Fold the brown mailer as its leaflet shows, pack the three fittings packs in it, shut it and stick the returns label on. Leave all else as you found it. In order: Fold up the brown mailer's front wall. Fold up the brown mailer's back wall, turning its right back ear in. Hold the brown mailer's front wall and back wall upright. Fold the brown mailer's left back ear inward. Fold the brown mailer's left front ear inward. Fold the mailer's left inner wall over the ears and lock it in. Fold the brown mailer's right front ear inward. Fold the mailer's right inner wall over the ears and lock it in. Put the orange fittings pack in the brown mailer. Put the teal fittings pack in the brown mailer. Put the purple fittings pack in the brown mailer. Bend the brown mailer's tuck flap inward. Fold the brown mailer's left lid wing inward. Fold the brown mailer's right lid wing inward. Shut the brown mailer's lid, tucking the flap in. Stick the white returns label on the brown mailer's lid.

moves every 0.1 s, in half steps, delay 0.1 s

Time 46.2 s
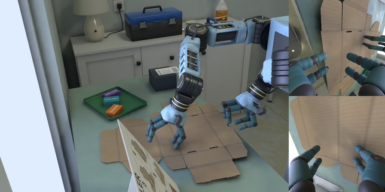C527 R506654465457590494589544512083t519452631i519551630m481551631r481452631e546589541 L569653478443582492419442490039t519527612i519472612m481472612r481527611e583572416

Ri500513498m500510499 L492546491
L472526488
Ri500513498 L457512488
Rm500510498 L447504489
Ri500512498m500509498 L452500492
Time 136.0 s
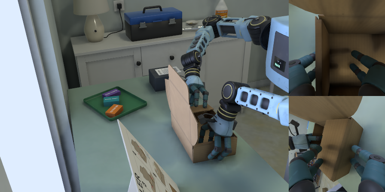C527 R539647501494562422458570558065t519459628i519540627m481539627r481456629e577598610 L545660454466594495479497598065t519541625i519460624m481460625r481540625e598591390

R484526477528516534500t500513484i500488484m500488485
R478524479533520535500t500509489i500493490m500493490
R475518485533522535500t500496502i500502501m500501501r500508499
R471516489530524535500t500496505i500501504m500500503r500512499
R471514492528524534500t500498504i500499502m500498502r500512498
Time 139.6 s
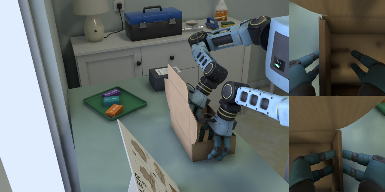C527 R527658501441579482477505597007t519492606i519515605m481516606r481488605e558610587 L545660454466594495479497598065t519541625i519460624m481460625r481545625e598591390

Ri500488492m500487491r500509494 Lr500500501
Rt500509493i500487491m500487490 Lr500499502
R500498500
Lr500498502
Rt500508494i500489492m500489491r500507495
R500504500t500506496i500491494m500491494r500505497 Lr500497502
R500510500t500505497i500493496m500493495r500503499 Lr500496502
R500518500503502500500t500504497i500494496m500494496r500501499
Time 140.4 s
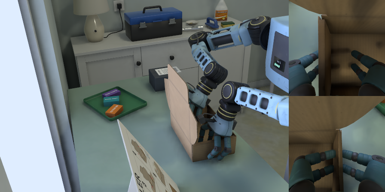C527 R527657501441578482477505597007t519492607i519515606m481517606r481487606e558610587 L545660454466594495478497598065t519541625i519460624m481460625r481544625e597591391

R500524500t500504498i500495497m500495497r500501500 Lr500495502
R500530500506502500500t500503498i500496497m500496497r500500501 Lr500494502
R500536500506500500500i500496498m500497498r500502498
R500538500506500500500i500497499m500497499e496508487 Lr500494502
R500540500507500502500 Lr500493501
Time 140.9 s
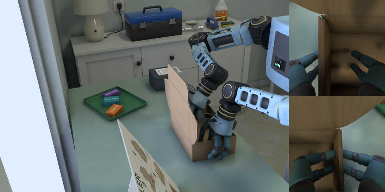C527 R527659501441579484477502597007t519493605i519516605m481517605r481487605e557611585 L545660454466594495478497597065t519541625i519460624m481460625r481544625e597591391

R500540500507500505500t500502500m500497499r500501500 Lr500492501
R499538501507500507500
Rm500497499r500499501 Lr500491501
hold
Lr500490501
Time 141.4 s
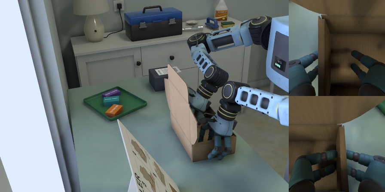C527 R527661501443581491479496598007t519495605i519518606m481517606r481488605e555611582 L545660454466594495478497597065t519541625i519460624m481460625r481543625e597592391

Rm500497499 Lm500499500
R496528498495496510500 Lr500489501
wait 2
R496524498 Lr500488500
R496514498491496508500i500498499m500499499
R496500498488496508500i500501500m500501500 Lr500488500
R496490498487496509500t500497500i500502500m500502500r500498500 Lm500501500r500487500
R496484501t500495500i500503500m500503500r500495500
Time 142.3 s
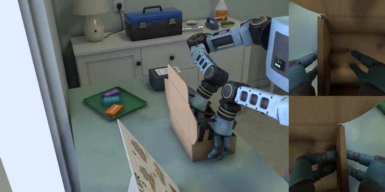C527 R527660501443581490478497598009t519495606i519519606m481519606r481488605e555611582 L545660455466594495478497597065t519541625i519460624m481459625r481542625e597592391

R499484501i500502500r500497500
R499490501 Lr500486500
Ri500499500m500499500
Ri500496500m500496500
Ri500495500m500495500r500502500
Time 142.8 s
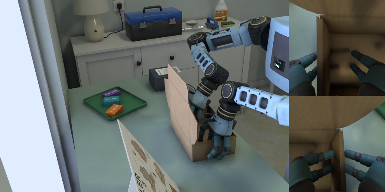C527 R527658501440579486477500597016t519489606i519521606m481521606r481484606e556610584 L545660455466594495478497598065t519541625i519460624m481459624r481542624e597591391

R501500499500500500500 Lr500486500
Ri500497499r500502499 Lr500485501
R501500499m500498499
Rm500498499
Ri500498499r500502499
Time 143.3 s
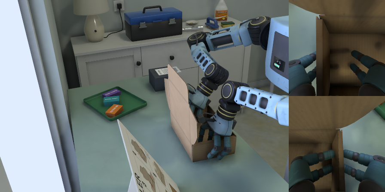C527 R527658501440579486477500597012t519489606i519517607m481517606r481484606e556610584 L545660455466594495478497598065t519541625i519460624m481459625r481541625e597591391

Rt500500501i500497500m500497500r500503500
Rt500503499i500492496m500492496r500507497
Rt500506497i500489494m500489494r500510495 Lr500485500
hold
Rt500506497i500491495m500490495r500507497
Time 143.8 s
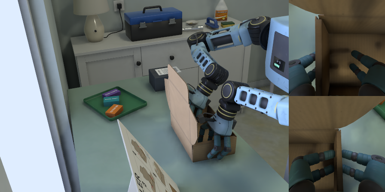C527 R527658501440579486477500597005t519492606i519513605m481513605r481491604e556610584 L545660455466594495478497598065t519541625i519460624m481459625r481539625e597591391

Rt500507496i500490494m500490494r500506498
Rt500506497i500492496m500492495r500504499 Lr500488500
Rt500506496i500490494m500490493r500506497
Rt500508494i500489491m500488491r500507495
Rt500509493i500487490m500487490r500509494 Lr500489500
Lr500489501
Lr500490501
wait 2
R502504496494500500500t500506495i500490493m500490493r500505497 Lr500490501
R502508496490500498500t500505496i500492494m500492494r500503498 Lr500491501
R502514496i500493495m500493495r500502499
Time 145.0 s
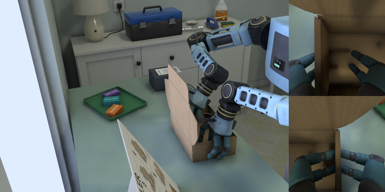C527 R527658501440579485477501597003t519492606i519512606m481512606r481492605e557610585 L545660455466594495478497598065t519541625i519460624m481460625r481539625e597591391

R501522499497500500500t500504497i500495496m500494496r500501500
R501530499504500502500i500496498m500495497r500500501
R501536499507500502500t500503499i500496498r500501499 Lr500492501
R501538499508500503500m500496498
R501540499508502503500i500496498
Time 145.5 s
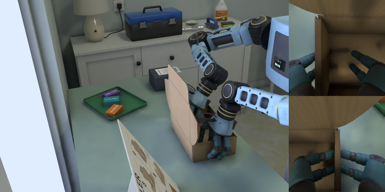C527 R527659501441579484477502597004t519492606i519512606m481512605r481491605e557610585 L545660455466594495478497597065t519541625i519460624m481460625r481540625e597591391

R499536499508502506500t500502499r500501499 Lr500492501
R499536499510502507500i500496499m500496499
R499536499511502509500
R499534499511500509500 Lr500493501
R497534497508502512500
